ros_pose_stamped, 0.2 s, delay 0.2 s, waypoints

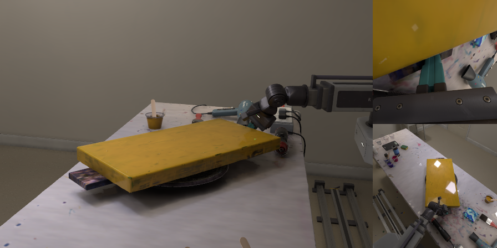R 547 70 79, 47 -33 -82, 75 -35 56, 0. Base. Camera 439 1720 567, 20 -94 -28, -98 -22 3
pose: {position: {x: 0.5474, y: 0.0698, z: 0.0786}, orientation: {x: 0.813, y: 0.501, z: 0.118, w: 0.273}}
gripper: {position: 0.0000}
base: {forward: 0.0000, left: 0.0000, turn_left: 0.000}

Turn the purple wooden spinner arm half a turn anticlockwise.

pose: {position: {x: 0.6308, y: 0.0261, z: 0.0776}, orientation: {x: 0.729, y: 0.616, z: 0.176, w: 0.242}}
base: {forward: 0.0000, left: 0.0008, turn_left: 0.000}
